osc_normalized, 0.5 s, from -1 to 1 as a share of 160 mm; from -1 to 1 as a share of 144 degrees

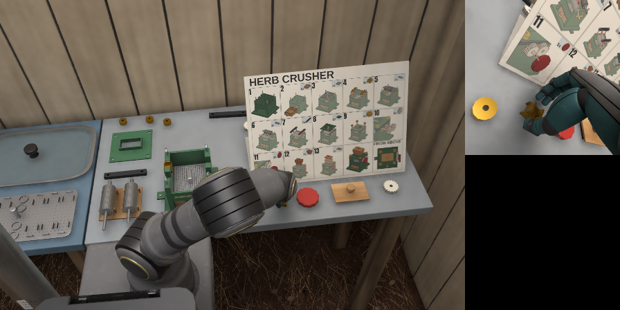R 295 -287 26, 0 0 -100, 93 -37 0, 34, tips 13 15 105, 18 61 106, 3 61 105. Base. Camera -371 -164 956, 66 0 -75, -6 -100 -5

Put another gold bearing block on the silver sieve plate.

[0.000, 0.003, -0.038, 0.000, 0.000, 0.000, 0.89, 0.000, 0.052, 0.000, 0.000, -0.067, -0.005, 0.000, -0.045, 0.000, 0.000, 0.000, 0.000]
